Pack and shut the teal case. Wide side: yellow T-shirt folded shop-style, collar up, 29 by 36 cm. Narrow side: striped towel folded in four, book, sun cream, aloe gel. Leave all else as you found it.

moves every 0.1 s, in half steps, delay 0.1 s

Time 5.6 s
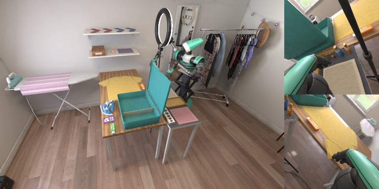C535 R558728784500600500417500444096t515488623i521606624m504606625r487607622l472604602e627638854 L602725678501600500583500556096t515512623i521394624m504394625r487393622l472396602e692709654

hold
R503500497 L508500496498498499500
R507500494500498500500e499508508 L518502492499492497500
R510500491500496500500e497516514 L526502486498490495500
R511500487499496502500e497516514 L531502486496488494500
R514500486499496502500 L536502484496486494500
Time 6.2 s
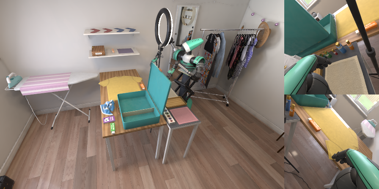C535 R560728783500600500418500443096t515488623i521606624m504606625r487607622l472604602e626639855 L606725676503600498579499561096t515512623i521394624m504394625r487393622l472396602e694709654

R514500484499494502500 L539504482496486494500
R514500484497494501500 L540504479496484494500
R517500483498494499500 L542504479495482492500
R517500483500494500500 L544506478495482492500e523488489
R518502481499494502500 L547506477495482492500e530476483
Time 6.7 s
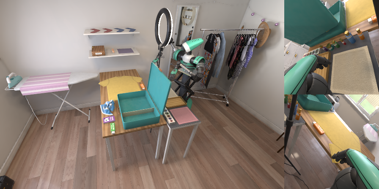C535 R564728778499600499421499438096t515488623i521606624m504606625r487607622l472604602e626641856 L618727670509599495569497572096t515512623i521394624m504394625r487393622l472396602e699709652

R518502479497494501500 L550504474495480492500e530468481
R518502479497494501500 L552506475495480492500e532464482
R518500479499494502500 L552506475495480490500e532458484
R518500479499494502500 L552504475495480490500e533456485
R520502480500492500500 L555504473493480489500e532460488
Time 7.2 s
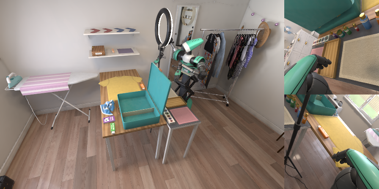C535 R568729773498600498425497434096t515488623i521606624m504606625r487607622l472604602e625640855 L632728663518598492554496584096t515512623i521394624m504394625r487393622l472396602e708700647

R521500478497492501500 L555506473493478491500e533466491
R519500477497494501500 L553506473495478492500e533464493
R519502477497492501500 L555506473495478490500e533456493
R519502477499492502500 L555506473493478489500e532456495
R518500479499494502500 L553506473493480491500e535460498
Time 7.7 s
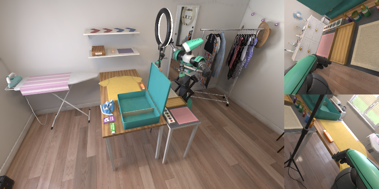C535 R574729766497600496430495429096t515488623i521606624m504606625r487607622l472604602e623641854 L647730656528595491535498594096t515512623i521394624m504394625r487393622l472396602e717690644

R520500480498494499500 L551504472495480492500e534460500
R520500480497492501500 L552504475495480492500e529462502
R520502480499492502500 L552506475495480490500e526466503
R518500481499494502500 L548506473495480490500e522470504
R516502480497494501500 L546506474495480492500e520472503
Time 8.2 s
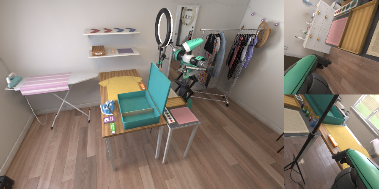C535 R579729761496600495435493424096t515488623i521606624m504606625r487607622l472604602e620642853 L662732649538592493517501599096t515512623i521394624m504394625r487393622l472396602e726679645

R518504481498494499500 L545504476495482492500e521476508
R515498482500494500500 L544502478495484492500e519480507
R514500484499496502500 L542504479494484493500e514480507
R514500486497496501500 L537504482496484494500e515482506
R513502488498496499500 L534504483496486494500e515482506
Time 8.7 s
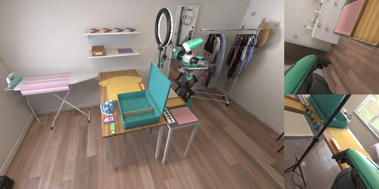C535 R583730756495600494439492422096t515488623i521606624m504606625r487607622l472604602e617643851 L674733642545589495500505600096t515512623i521394624m504394625r487393622l472396602e732673646

R511500487500496500500 L532504484496488494500e513486505
R511500489499496502500 L527502484496490494500e507490505
R507500492 L519500490498492495500e506492502
R503500497500498500500 L508500496e502496501
hold
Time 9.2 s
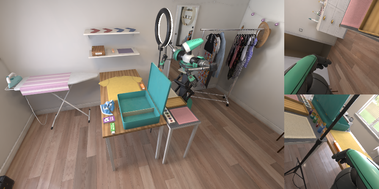C535 R586730753495600493441491420096t515488623i521606624m504606625r487607622l472604602e616644850 L682734639549587497491508599096t515512623i521394624m504394625r487393622l472396602e735670647

hold
hold
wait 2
B500502500
B500504499
B500507499
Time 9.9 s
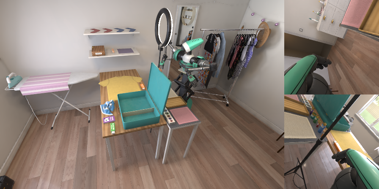C535 R586730753495600493441491419096t515488623i521606624m504606625r487607622l472604602e616644850 L682734639549587497491508599096t515512623i521394624m504394625r487393622l472396602e735669647

B500510499
B500513498
B500515498
B500518498
B500521497
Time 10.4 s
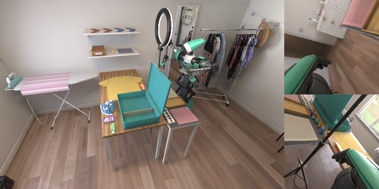C535 R589730748495600493441491420096t515488623i521606624m504606625r487607622l472604602e620644845 L685734633549587497492508599096t515512623i521394624m504394625r487393622l472396602e738669642

B500523496
B501526496
B501529496
B500531496
B500533496
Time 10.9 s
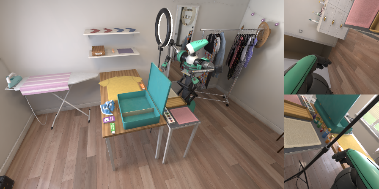C535 R597730738495600493440491421096t515488623i521606624m504606625r487607622l472604602e628644835 L690734622549587496493508599096t515512623i521394624m504394625r487393622l472396602e743669630

B500536495
B500538494
B501540494
B501543494
B500545494
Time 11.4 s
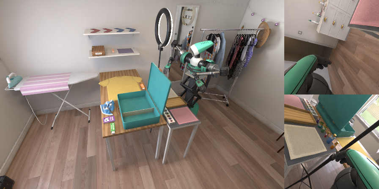C535 R607730723494600493438491422096t515488623i521606624m504606625r487607622l472604602e640644820 L698734605549587495495508600096t515512623i521394624m504394625r487393622l472396602e752669613

B500547494
B501549494
B501550493
B501552492
B501554492
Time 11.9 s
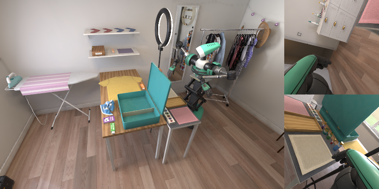C535 R621730702494600493436491423096t515488623i521606624m504606625r487607622l472604602e656644799 L709734582549587494497508600096t515512623i521394624m504394625r487393622l472396602e762669590

B500555493
B500556493
B501558492
B501560491
B501561491
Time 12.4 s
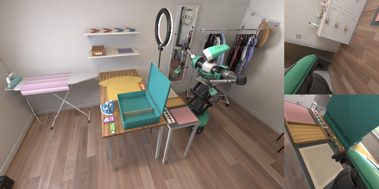C535 R636730679494600494434491425096t515488623i521606624m504606625r487607622l472604602e673644775 L720734556549587492500508600096t515512623i521394624m504394625r487393622l472396602e773669562

B501562492
B501562492
B501563491
B501564491
B501564491
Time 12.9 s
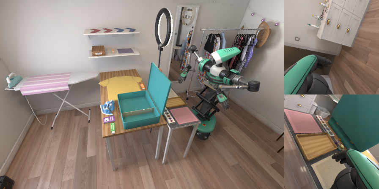C535 R651730652494600494431491428096t515488623i521606624m504606625r487607622l472604602e692644747 L731734527549587491504508600096t515512623i521394624m504394625r487393622l472396602e785669531

B500565491
B501565491
B501565491
B501565491
B501566491
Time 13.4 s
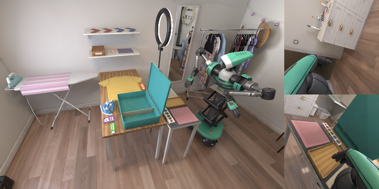C535 R666730624494600494429491430096t515488623i521606624m504606625r487607622l472604602e710644717 L742734496548587489507508599096t515512623i521394624m504394625r487393622l472396602e796669498

B501565491
B501565491
B501564491
B501564491
B501563491
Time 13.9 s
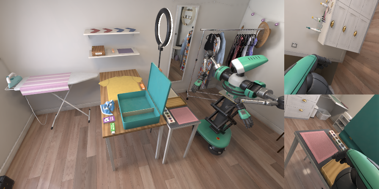C535 R681730595493600494427491433096t515488623i521606624m504606625r487607622l472604602e727644687 L752734464548587488511508599096t515512623i521394624m504394625r487393622l472396602e805669465

B501563491
B501562491
B500561492
B500559492
B501558492
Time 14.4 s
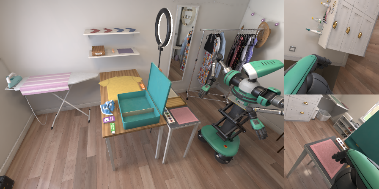C535 R693730567493600495425491435096t515488623i521606624m504606625r487607622l472604602e743644657 L760734434547587486514508599096t515512623i521394624m504394625r487393622l472396602e814669433

B501557492
B501555492
B501554492
B501552493
B500551493
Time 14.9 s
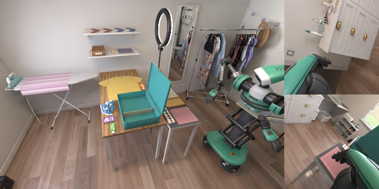C535 R704730542493600495423491437096t515488623i521606624m504606625r487607622l472604602e757644630 L767734407547587485517508598096t515512623i521394624m504394625r487393622l472396602e820669403

B500549493
B500547493
B501545494
B501543494
B500540495
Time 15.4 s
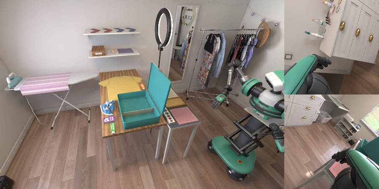C535 R712730520493600495421491439096t515488623i521606624m504606625r487607622l472604602e768644606 L772734383546587484519508598096t515512623i521394624m504394625r487393622l472396602e825669378

B500538495
B500536495
B501534495
B500531496
B500529496
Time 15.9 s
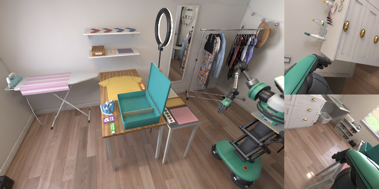C535 R718730503493600495420491441096t515488623i521606624m504606625r487607622l472604602e775644588 L775734365546587483521508597096t515512623i521394624m504394625r487393622l472396602e829669359

B500526496
B501523497
B500521497
B500519497
B500516498
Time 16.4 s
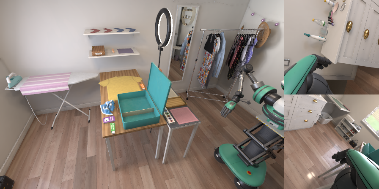C535 R722730492493600495419491442096t515488623i521606624m504606625r487607622l472604602e781644575 L777734353546587482523508597096t515512623i521394624m504394625r487393622l472396602e831669345

B500513499
B500510499
B500507499
B500504499
hold
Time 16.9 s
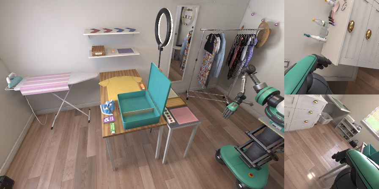C535 R724730486493600495419491442096t515488623i521606624m504606625r487607622l472604602e783644569 L778734348546587482523508597096t515512623i521394624m504394625r487393622l472396602e832669339

hold
hold
L495496507501504503500
L491494512503510503500
L488494515503514503500
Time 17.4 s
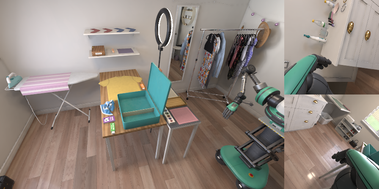C535 R724730487493600495419491442096t515488623i521606624m504606625r487607622l472604602e783644569 L777733349544588481525508596096t515512623i521394624m504394625r487393622l472396602e832669339

L486494516503514503500
L484492520504516506500
L483490522504516506500
L483490522504518506500
L481492523506520507500
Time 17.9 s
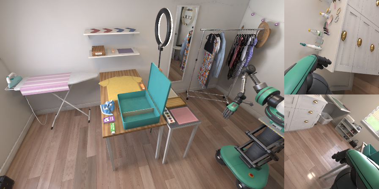C535 R724730486493600495419491442096t515488623i521606624m504606625r487607622l472604602e783644569 L773731354538590478539506592096t515512623i521394624m504394625r487393622l472396602e832669339

L481492523506520507500
L480490525505520508500
L479488526505520508500
L478488526506522507500
L477488528506524507500
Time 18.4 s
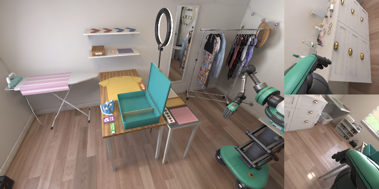C535 R724730486493600495419491442096t515488623i521606624m504606625r487607622l472604602e783644569 L767729360527593477556505583096t515512623i521394624m504394625r487393622l472396602e832668339

L477488528505524508500
L477488528505524508500
L477490528507524509500
L476488530507524509500
L476488530507524509500
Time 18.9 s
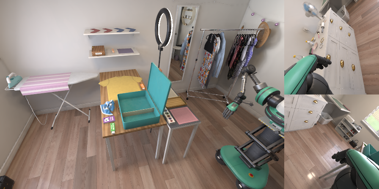C535 R724730486493600495419491442096t515488623i521606624m504606625r487607622l472604602e783644569 L760726368515596477573505568096t515512623i521394624m504394625r487393622l472396602e833668339

L477488528505524508500
L477488528505524508500
L474488529507524509500
L475490527507526509500
L477488528508524507500
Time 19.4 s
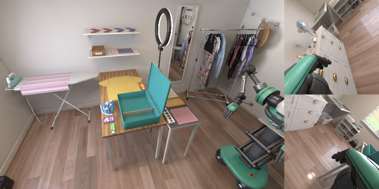C535 R724730486493600495419491442096t515488623i521606624m504606625r487607622l472604602e783644569 L752723376502598481586508550096t515512623i521394624m504394625r487393622l472396602e834669338

L477488528508524507500
L478490526505524508500
L478490524505522508500
L478490524506522507500
L478490524506520507500
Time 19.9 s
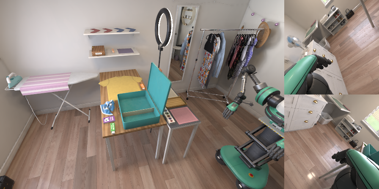C535 R724730486493600495419491442096t515488623i521606624m504606625r487607622l472604602e783644569 L745720384492599487595512530096t515512623i521394624m504394625r487393622l472396602e835670338

L481490523505520508500
L481490523505520508500
L482492521506518507500
L482494519504518506500
L485492518504516506500
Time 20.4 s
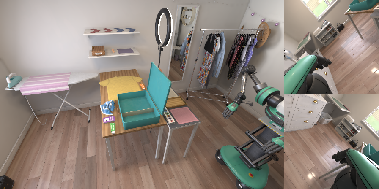C535 R724730486493600495419491442096t515488623i521606624m504606625r487607622l472604602e783644569 L740718390484599494598517513096t515512623i521394624m504394625r487393622l472396602e835671338

L486492516504514506500
L486494514505512504500
L489494513503512503500
hold
hold
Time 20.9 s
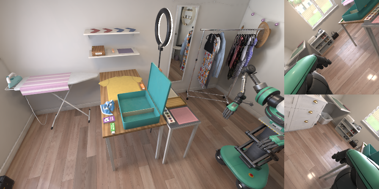C535 R724730486493600495419491442096t515488623i521606624m504606625r487607622l472604602e783644569 L736716394480598499598520501096t515512623i521394624m504394625r487393622l472396602e834671338

L500500500502500501500
hold
hold
hold
B502501500
B506501500
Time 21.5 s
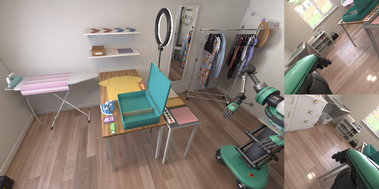C535 R724730486493600495419491442096t515488623i521606624m504606625r487607622l472604602e783644569 L736716394479598500598521501096t515512623i521394624m504394625r487393622l472396602e834671338

B510502500
B514503500
B517504501
B521505501
B525506501
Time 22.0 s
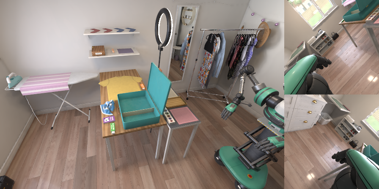C535 R717730483493600495419491442096t515488623i521606624m504606625r487607622l472604602e778644566 L729716391479598500598521501096t515512623i521394624m504394625r487393622l472396602e829671335

B528507500
B531507501
B533508501
B536508501
B538509501
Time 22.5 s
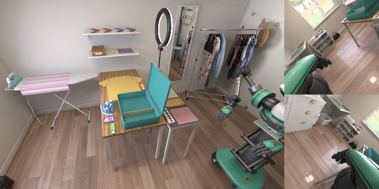C535 R702730474493600495419491442096t515488623i521606624m504606625r487607622l472604602e763644558 L715716382479598500598521502096t515512623i521394624m504394625r487393622l472396602e815671327

B540509501
B542510501
B543510501
B544510501
B544510501
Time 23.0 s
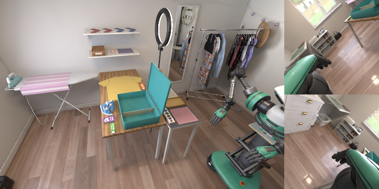C535 R682730463493600495419491442096t515488623i521606624m504606625r487607622l472604602e743644547 L694716370479598500598521502096t515512623i521394624m504394625r487393622l472396602e796671316

B544510501
B544510501
B544510501
B543510501
B541509501
